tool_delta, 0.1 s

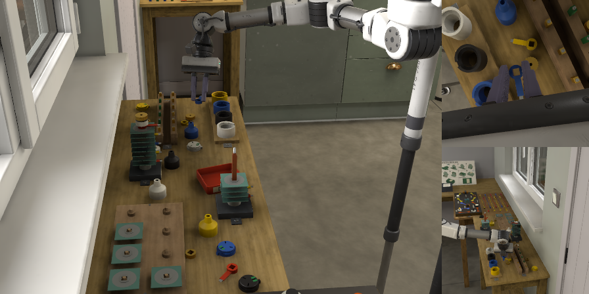R -68 665 1535, -8 87 -49, -99 0 16, 20. Base. Camera 737, 0 48 88, 100 0 0

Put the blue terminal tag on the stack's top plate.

R553479513492501515490
